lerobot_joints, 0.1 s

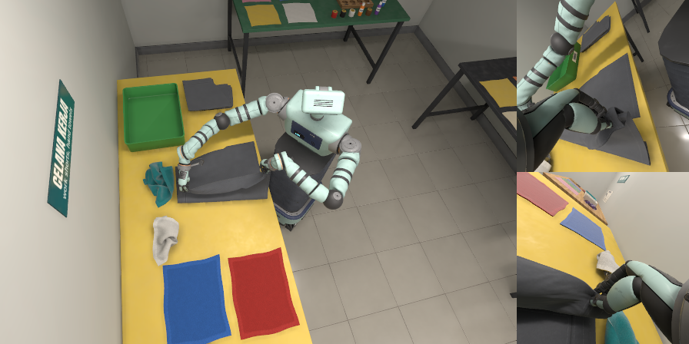R joints 65 51 -28 58 96 -68 4, 710 -321 94, 9 15 -98, 92 37 14, 1, tips 14 27 105, 18 41 105, 3 39 105. L joints 96 39 -63 112 115 -83 21, 396 -49 168, 9 15 -98, 10 98 16, 0, tips 13 -38 104, 17 -50 105, 5 -48 105. Torso joints 184. Base. Camera 1114 297 1532, -44 -24 -87, -61 79 9
{"right_j1.pos": 65.2, "right_j2.pos": 51.3, "right_j3.pos": -27.9, "right_j4.pos": 57.9, "right_j5.pos": 95.8, "right_j6.pos": -68.1, "right_j7.pos": 3.5, "right_grip.pos": 1, "right_thumb_x.pos": 14.0, "right_thumb_y.pos": 27.3, "right_thumb_z.pos": 104.8, "right_index_x.pos": 18.2, "right_index_y.pos": 41.4, "right_index_z.pos": 105.3, "right_middle_x.pos": 3.1, "right_middle_y.pos": 39.5, "right_middle_z.pos": 104.6, "left_j1.pos": 95.7, "left_j2.pos": 38.5, "left_j3.pos": -62.8, "left_j4.pos": 112.1, "left_j5.pos": 115.0, "left_j6.pos": -83.3, "left_j7.pos": 20.7, "left_grip.pos": 0, "left_thumb_x.pos": 13.3, "left_thumb_y.pos": -37.8, "left_thumb_z.pos": 104.2, "left_index_x.pos": 17.5, "left_index_y.pos": -49.6, "left_index_z.pos": 104.8, "left_middle_x.pos": 4.8, "left_middle_y.pos": -48.1, "left_middle_z.pos": 105.5, "t1.pos": 183.8, "forward.pos": 0.0, "left.pos": 0.0, "turn_left.pos": 0.0}

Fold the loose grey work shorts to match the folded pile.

{"right_j1.pos": 65.3, "right_j2.pos": 51.1, "right_j3.pos": -27.9, "right_j4.pos": 57.6, "right_j5.pos": 95.8, "right_j6.pos": -68.1, "right_j7.pos": 3.4, "right_grip.pos": 0, "right_thumb_x.pos": 20.0, "right_thumb_y.pos": 71.9, "right_thumb_z.pos": 76.8, "right_index_x.pos": 13.5, "right_index_y.pos": 12.2, "right_index_z.pos": 86.1, "right_middle_x.pos": 5.4, "right_middle_y.pos": 25.5, "right_middle_z.pos": 95.3, "left_j1.pos": 95.7, "left_j2.pos": 38.5, "left_j3.pos": -62.8, "left_j4.pos": 112.0, "left_j5.pos": 115.1, "left_j6.pos": -83.3, "left_j7.pos": 20.5, "left_grip.pos": 0, "left_thumb_x.pos": 19.6, "left_thumb_y.pos": -76.8, "left_thumb_z.pos": 74.7, "left_index_x.pos": 16.2, "left_index_y.pos": -22.8, "left_index_z.pos": 90.0, "left_middle_x.pos": 4.5, "left_middle_y.pos": -32.6, "left_middle_z.pos": 97.1, "t1.pos": 183.8, "forward.pos": -33.7, "left.pos": -48.8, "turn_left.pos": 2.4}
